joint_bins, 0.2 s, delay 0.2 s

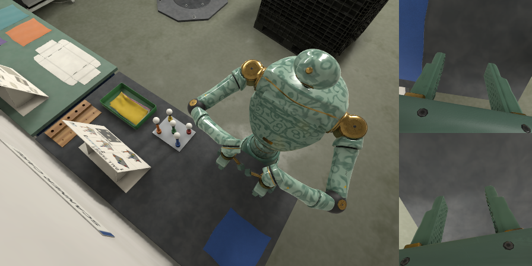R joints 70 29 -66 110 125 -138 37, 420 -108 204, -1 -1 -100, 100 0 -1, 48. L joints 70 25 -65 108 125 -140 39, 427 91 209, 1 0 -100, -100 0 -1, 50. Torso joints 366. Base. Camera 822 -1 1227, -39 -26 -88, -61 79 4

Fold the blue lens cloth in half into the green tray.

128 127 128 127 128 128 128 111 127 128 129 128 128 128 127 116 128 128 131 128
